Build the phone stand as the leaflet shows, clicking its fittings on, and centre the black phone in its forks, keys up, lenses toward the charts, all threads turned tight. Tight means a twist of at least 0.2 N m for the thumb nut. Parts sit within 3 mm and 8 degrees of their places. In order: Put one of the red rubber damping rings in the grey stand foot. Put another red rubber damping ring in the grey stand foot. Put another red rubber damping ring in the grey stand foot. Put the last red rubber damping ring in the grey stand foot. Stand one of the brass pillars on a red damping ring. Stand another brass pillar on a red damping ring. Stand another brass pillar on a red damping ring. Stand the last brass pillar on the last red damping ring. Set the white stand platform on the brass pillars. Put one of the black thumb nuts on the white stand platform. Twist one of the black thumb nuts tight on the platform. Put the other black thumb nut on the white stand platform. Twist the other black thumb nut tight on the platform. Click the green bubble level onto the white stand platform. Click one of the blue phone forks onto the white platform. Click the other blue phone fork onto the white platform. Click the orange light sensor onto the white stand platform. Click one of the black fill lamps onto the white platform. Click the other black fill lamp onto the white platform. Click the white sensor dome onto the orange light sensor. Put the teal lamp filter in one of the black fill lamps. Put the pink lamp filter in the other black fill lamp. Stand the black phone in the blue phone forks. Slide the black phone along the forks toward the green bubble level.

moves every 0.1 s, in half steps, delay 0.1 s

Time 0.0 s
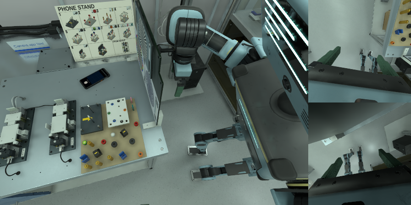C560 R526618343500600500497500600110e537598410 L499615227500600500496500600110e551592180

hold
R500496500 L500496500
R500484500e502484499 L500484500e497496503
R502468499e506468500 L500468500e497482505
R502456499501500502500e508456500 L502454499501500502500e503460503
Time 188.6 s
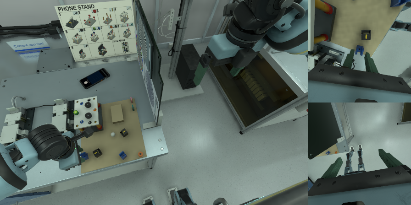C560 R547584322500600499596500529110e616563319 L434657278500600500541500409032e390576221

L501510502
L498522501
L498528501
L500524500
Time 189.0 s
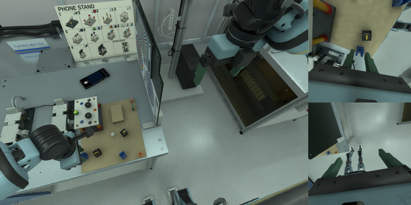C560 R548584321500600499596500529110e616563319 L434660279500600500541500409032e391577222

L500514500501500502483
L500508500
L502502499500500500500
hold
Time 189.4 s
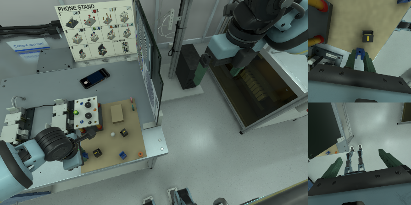C560 R548584321500600500596500529110e616563319 L434662279499600500541500409023e391578222

L500498500
L500486500
L500464500500500500490
L499426502500498500500
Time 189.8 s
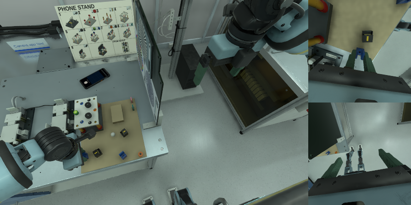C560 R547584322500600499596500529110e616563319 L434660279499600500541500409023e391577221

L498396509500494500500e497458488
L493396537500472500500
L488418571498446501500
L483454602498424499500
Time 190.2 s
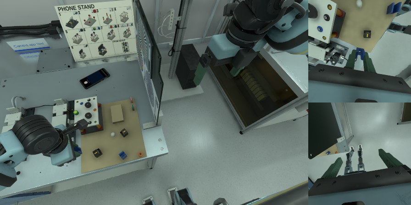C560 R548583321500600500596500529110e616563319 L433640284499600500554501416023e391569224

L482482619500412500500
L481498623500408500500e538494591
L479500623502408501500e547496591
L479498623502408501500e553502590
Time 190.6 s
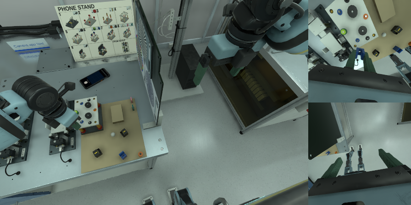C560 R547584322500600499596500529110e616563319 L429636309500600498594500466023e399568243

L481502615502414501500e558506586
L486508587502436501500
L489508553502460501500
L493514522502482501500
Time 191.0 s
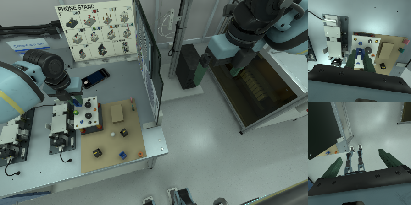C560 R548584322500600499596500529110e616563319 L425637330500600499598501520023e409570257

L498512507
L498506501500500500500
hold
L500502500500500500500
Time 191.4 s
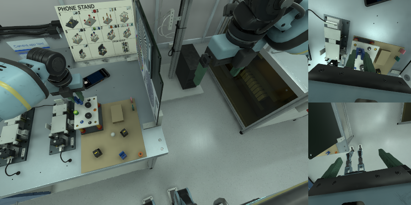C560 R547584321500600500596500529110e616563319 L425639332500600499597501525023e410571258

hold
hold
hold
L499504498502500499500
L500510500
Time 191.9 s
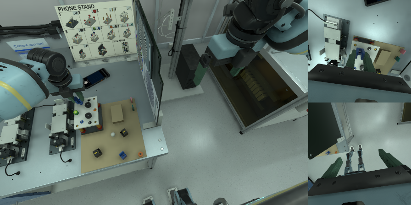C560 R548584321500600499596500529110e616563319 L425639332500600499597501525023e410571258

L500516500
L500518500
L500518500
L500514500
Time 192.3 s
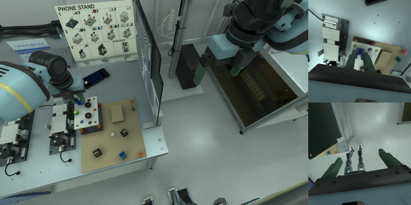C560 R548584321500600499596500529110e616563319 L425642332500600500597500525023e410573258

hold
L501512502
hold
L500508500
L500504500
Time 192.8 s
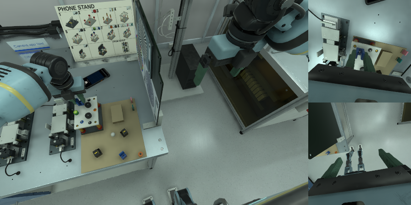C560 R548584321500600499596500529110e616563319 L425642332500600499597500525023e410573258

hold
hold
L500500500500500500500
hold
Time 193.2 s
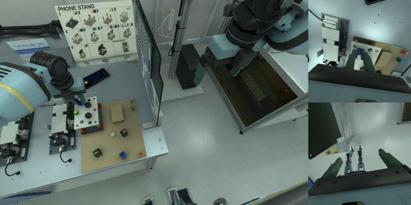C560 R548584321500600499596500529110e616563319 L425642332500600499597501525023e410573258

hold
hold
L500500500500500500500
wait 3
L500500500500500500515
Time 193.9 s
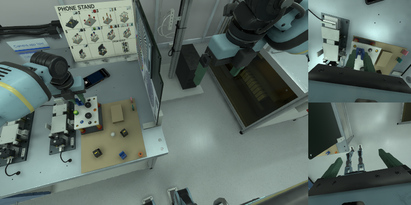C560 R547583321500600500596500529110e616563319 L425642332500600499597501525023e410573258

L500500500500500500507
hold
L500490500502500501500
L500474500
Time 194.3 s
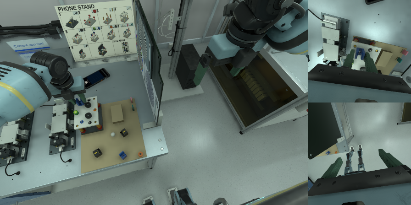C560 R547584321500600499596500529110e616563319 L425642332500600499597501525030e410572258

L501466498502502499500
L507470494500504500500
L524480473500516500500
L552492447500534500505
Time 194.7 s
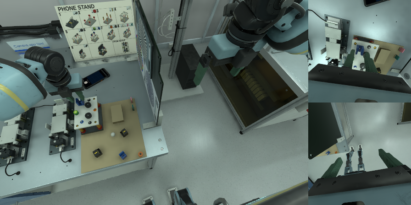C560 R547584321500600499596500529110e616563319 L426636331499600500598501522030e408569255

L573500423498548501500e472490464
L584500410498554501500e474488465
L589500404498558499497e479492468
L589502404498558499500e486496477
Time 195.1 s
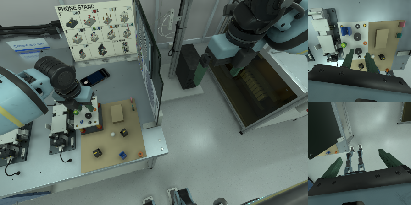C560 R548584321500600499596501529110e616563319 L442635314499600500599501487035e402568248

L589502406498558499500e493498487
L591504404498558499500e498500499
L589508406498558499500e504502507
L586518409498556499500e511508518
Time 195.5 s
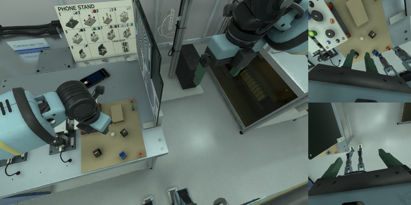C560 R547584322500600499596501529110e616563319 L461635294499600500584501446032e402567247

L568540428499544498500
L540574456498528501500
L520586480498514501500
L507582494499504498500
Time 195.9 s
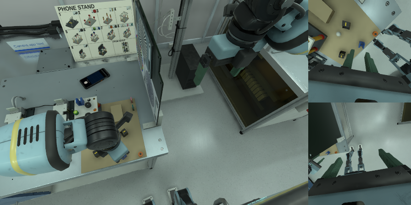C560 R548584321500600499596500529110e616563319 L473646281499600499566500425032e405575251

L502558499
L500528500
hold
hold
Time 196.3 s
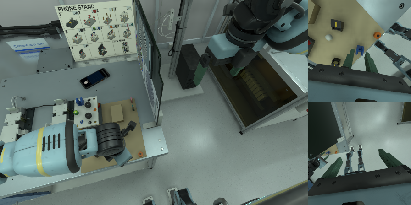C560 R547583321500600500596500529110e616563319 L473657280500600500565499424032e405580251

L498500501
L498504501500498500500
L499510498501496502500
L501522498501496502500e503508505
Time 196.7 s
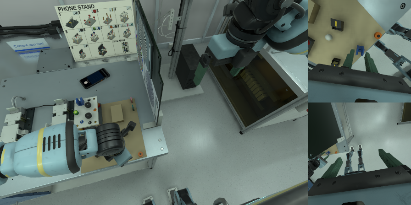C560 R547584321500600499596500529110e616563319 L473658280500600500567500425032e405580252

L502528499500496500500e505510505
L500524500
L500514500500500500483
hold
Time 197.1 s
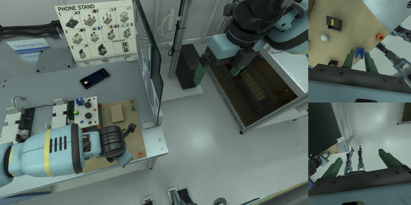C560 R547584321500600499596500529110e616563319 L473662280500600499568500427031e406582252

hold
L500500500
L500498500
L500484500
L498464501
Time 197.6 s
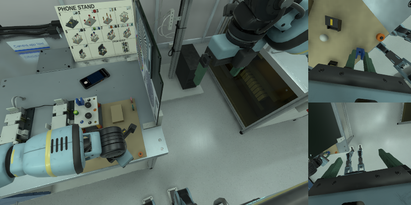C560 R547584322500600499596500529110e616563319 L473662280500600499568500426023e406582252

L497428503500498500500
L491400506500492500500
L463404526500472500500e478444473
L433432544498452501500e473458462
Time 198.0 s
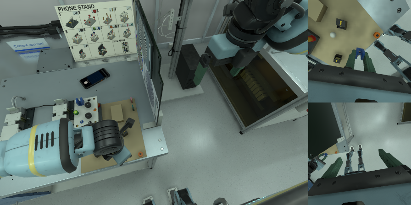C560 R548583321500600499596501529110e616563318 L472645282500600500571500430023e403572249

L409466563498436501500e473478460
L397488573500428500500e479494466
L393498574500424500500e485502475
L394498576501424502500e492500486
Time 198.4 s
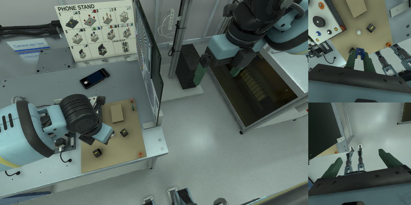C560 R547584322500600499596500529110e616563319 L452639295500600499596500472023e398569241

L400500570501430502500
L412502560501438502500
L444502539501458502500
L474500519502480501500
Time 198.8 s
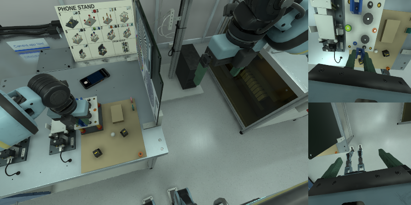C560 R547584322500600499596500529110e616563319 L432639309500600498598500521023e398570242

hold
hold
hold
hold
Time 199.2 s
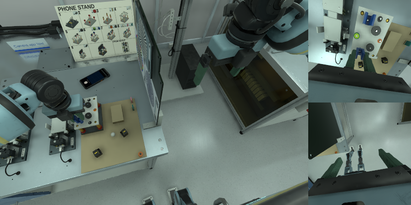C560 R548584321500600499596500529110e616563319 L430639310499600500597501525023e398570241

L500502500
L502506499498502501500
L502512499
L500516500
L498518501
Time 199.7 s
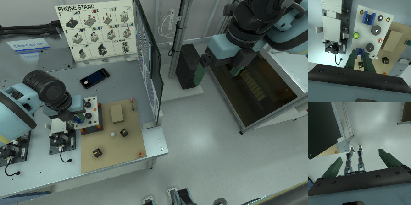C560 R548584321500600499596500529110e616563319 L430641310499600499597501524023e399571242

L500516500
L500512500
L500512500
hold
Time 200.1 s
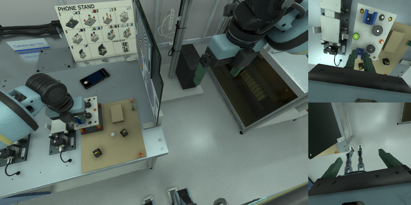C560 R548583321500600500596500529110e616563319 L430642310499600499597501524023e399572242

hold
L500508500
L500504500
L500502500
hold
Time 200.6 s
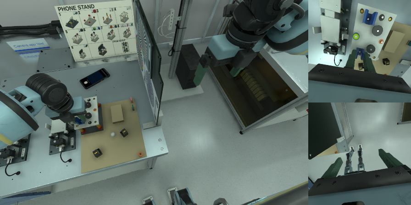C560 R548584321500600499596500529110e616563319 L430642310499600499597501524023e399572242

hold
hold
L500502500500500500514
L500502500500500500507
hold
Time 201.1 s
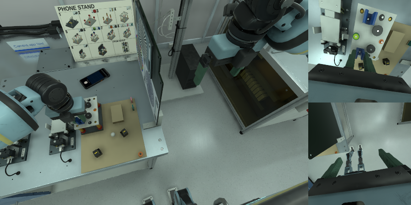C560 R548584321500600499596500529110e616563319 L430643310499600499597501524036e399572242

hold
hold
hold
L500492500
L500474500
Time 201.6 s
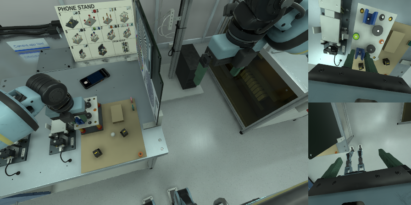C560 R548584321500600500596500529110e616563319 L430642310499600499597501524030e399572242

L502464499500502500503
L507466496500504500500e500480500
L529478486500520500495e501482502
L565492471500546500500e503490505
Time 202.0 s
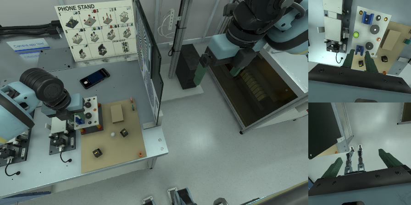C560 R547584321500600499596500529110e616563319 L432636309499600499598501521033e398568241

L594500457498570501500
L611500450498582501500
L616502447498586499500
L618500444499586498500e525496539
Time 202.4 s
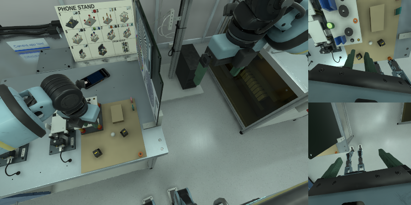C560 R548584321500600499596500529110e616563319 L452635300499600499595501469028e401568246

L616500445499586498500e534494549
L618502444499588498500e544496559
L615514449499584498500
L604536454499576498500
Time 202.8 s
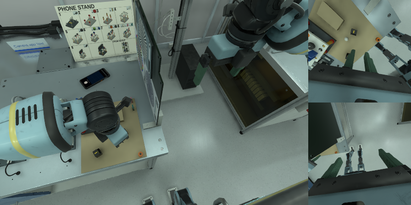C560 R547584321500600499596500529110e616563319 L477635288499600500557500418028e410568258

L577564463499556498500
L540586479500530500500
L513590493500510500500
L502578499e511542503
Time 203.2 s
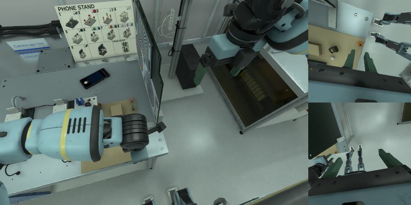C560 R548584322500600499596500529110e616563319 L491650282499600499525500403028e419578266

L500554500
L500526500
hold
hold
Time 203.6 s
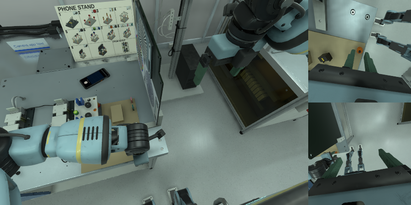C560 R548584321500600499596500529110e616563319 L491660282500600499525500403028e420582266

hold
L500504500500502500500
L500510500499502502500
L500522500
L500528500
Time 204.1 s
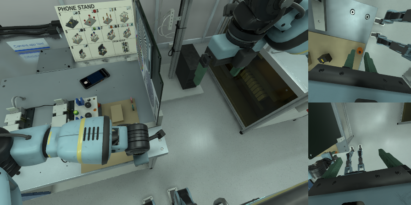C560 R547584321500600499596500529110e616563319 L491661282499600499524499403028e420583266

L500522500498500501500
L501512502500502500483
L502506499
L502504499500500500500
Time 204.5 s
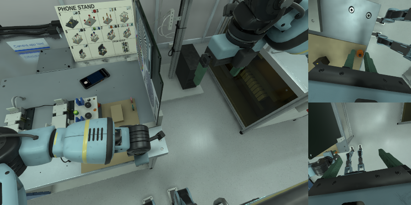C560 R547584321500600499596500529110e616563319 L491665282498600499524499403020e421585267

L500502500
L500500500
L500486500
L500464500
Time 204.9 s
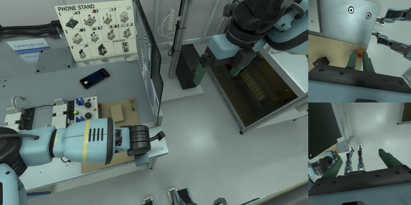C560 R548584322500600499596500529110e616563319 L491665282498600498524499403019e421585267

L499426502
L489400507e484434494
L464406528
L437432552
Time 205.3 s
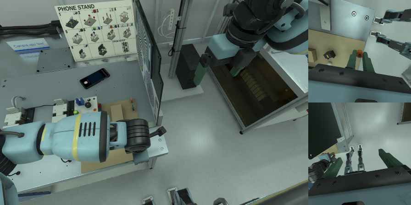C560 R548583321500600500596501529110e616563318 L490648284498600499524500403019e417573264

L415466570
L405488581
L401498586502498499500
L401500586e480496478
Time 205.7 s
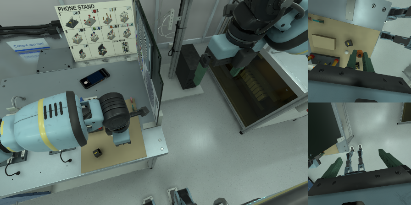C560 R547584322500600499596500529110e616563319 L471642299499600498524498403019e409571257

L400502584e488496487
L402500582502500499500e495500495
L409498578e502504501
L421500568e508506508
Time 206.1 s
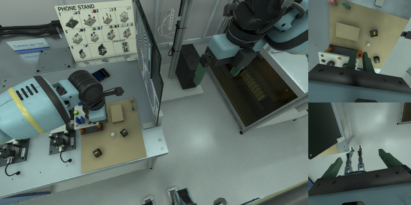C560 R548584321500600499596500529110e616563319 L450642317500600498525498403019e408571255

L450500544
L476504519
hold
L501498502
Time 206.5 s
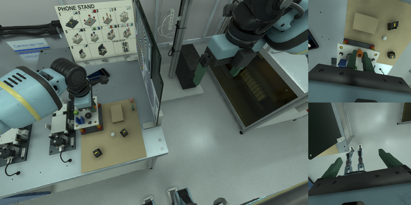C560 R547584322500600499596500529110e616563319 L440642325499600499525499403019e409571257

hold
hold
L500504500
L502506499
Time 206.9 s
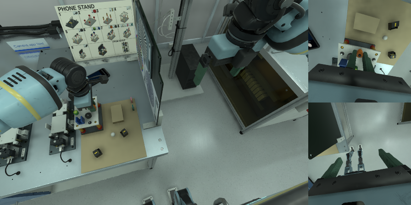C560 R547584322500600499596500529110e616563319 L441642325499600499525499403019e409571257

L502512499
L500516500
L499518498
L498520501
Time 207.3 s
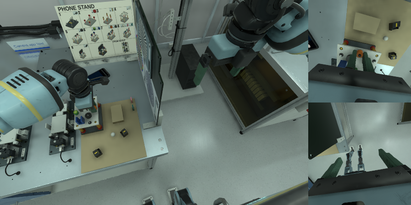C560 R548583321500600500596500529110e616563318 L441644325499600499525499403019e409572257

L498522501
L498524501
hold
L498520499
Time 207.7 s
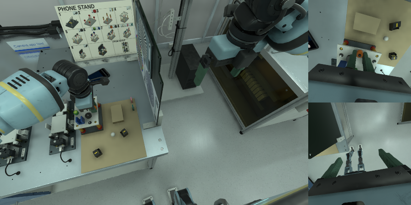C560 R548584321500600499596501529110e616563319 L441644325499600499525499403019e410573257

L500506500
L500502500
hold
hold
L501500502500500500514
